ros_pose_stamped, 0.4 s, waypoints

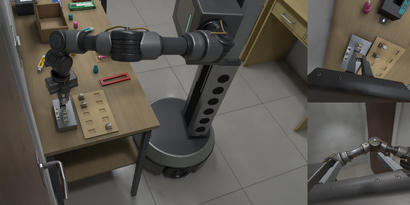R 315 64 495, -4 100 -7, 100 4 7, 110. L 650 284 89, 0 0 -100, -92 -40 0, 16. Base. Camera 535 1114 1070, -20 -62 -76, -98 14 14
right_pose: {position: {x: 0.3150, y: 0.0643, z: 0.4954}, orientation: {x: -0.490, y: -0.543, z: -0.489, w: 0.475}}
right_gripper: {position: 0.1100}
left_pose: {position: {x: 0.6502, y: 0.2835, z: 0.0887}, orientation: {x: 0.837, y: -0.548, z: 0.000, w: 0.000}}
left_gripper: {position: 0.0159}
base: {forward: 0.0000, left: 0.0000, turn_left: 0.000}

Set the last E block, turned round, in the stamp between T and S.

right_pose: {position: {x: 0.3151, y: 0.0646, z: 0.4954}, orientation: {x: -0.490, y: -0.543, z: -0.489, w: 0.475}}
left_pose: {position: {x: 0.6577, y: 0.2812, z: 0.0825}, orientation: {x: 0.783, y: -0.622, z: 0.001, w: 0.000}}
left_gripper: {position: 0.0110}
base: {forward: 0.0001, left: 0.0000, turn_left: 0.000}
